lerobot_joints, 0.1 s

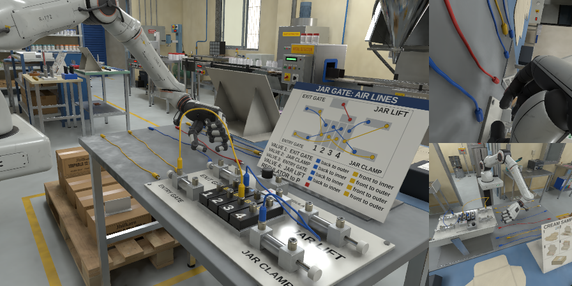R joints -16 66 70 -91 92 41, 678 -52 41, -49 -66 -57, 80 -60 0, 11, tips 24 43 155, 25 90 156, 9 61 105, -14 57 94, -30 55 84. Torso joints 582. Base. Camera -2 -849 390, 63 72 -29, 76 -65 2
{"j1.pos": -16.4, "j2.pos": 66.2, "j3.pos": 69.5, "j4.pos": -91.1, "j5.pos": 92.4, "j6.pos": 40.8, "grip.pos": 8, "thumb_x.pos": 24.3, "thumb_y.pos": 43.1, "thumb_z.pos": 154.6, "index_x.pos": 24.8, "index_y.pos": 90.1, "index_z.pos": 156.4, "middle_x.pos": 8.7, "middle_y.pos": 61.2, "middle_z.pos": 104.9, "ring_x.pos": -13.9, "ring_y.pos": 57.1, "ring_z.pos": 93.8, "little_x.pos": -30.3, "little_y.pos": 55.3, "little_z.pos": 84.4, "t1.pos": 581.7, "forward.pos": 0.0, "left.pos": 0.0, "turn_left.pos": 0.0}

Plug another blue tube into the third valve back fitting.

{"j1.pos": -16.4, "j2.pos": 66.3, "j3.pos": 70.0, "j4.pos": -91.1, "j5.pos": 92.0, "j6.pos": 41.5, "grip.pos": 8, "thumb_x.pos": 24.3, "thumb_y.pos": 42.5, "thumb_z.pos": 154.3, "index_x.pos": 24.8, "index_y.pos": 89.9, "index_z.pos": 156.1, "middle_x.pos": 8.8, "middle_y.pos": 61.6, "middle_z.pos": 104.5, "ring_x.pos": -13.9, "ring_y.pos": 57.4, "ring_z.pos": 93.7, "little_x.pos": -30.0, "little_y.pos": 55.4, "little_z.pos": 84.5, "t1.pos": 581.6, "forward.pos": -0.1, "left.pos": -0.1, "turn_left.pos": 0.0}
